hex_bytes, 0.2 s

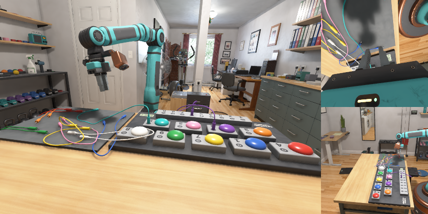R -262 138 729, 19 98 -5, 27 0 96, 25. Base. Camera 289, 1 29 96, 100 -3 0

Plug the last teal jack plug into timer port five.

98B8D67EC6DE69D480C69800800800
